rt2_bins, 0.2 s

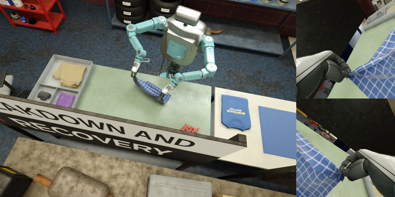R 605 -197 234, 20 1 -98, 98 0 20, 0, tips 15 48 121, 26 53 124, 4 56 124. L 655 129 236, 20 -7 -98, -93 29 -21, 0, tips 11 -50 120, 23 -52 124, 4 -57 126. Base. Camera 1387 332 1585, -42 -20 -89, -51 86 5

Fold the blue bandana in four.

0 141 126 114 126 124 128 255 128 128 128 128 128 128 128 128 128 141 126 113 127 124 128 255 128 128 128 128 128 128 128 128 128 128 128 128
